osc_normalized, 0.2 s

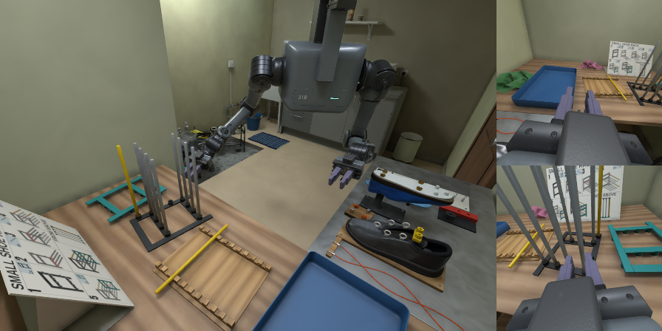R 276 -543 111, 86 -40 -30, -41 -91 5, 23. L 446 7 230, 78 -61 -14, -62 -78 -9, 26. Base. Camera 1069 -276 644, -86 -1 -51, -3 100 3

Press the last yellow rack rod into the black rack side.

[0.148, 0.234, -0.066, 0.040, 0.113, -0.046, 0.51, 0.000, 0.000, 0.000, 0.000, 0.000, 0.000, 0.44, 0.000, 0.000, 0.000]
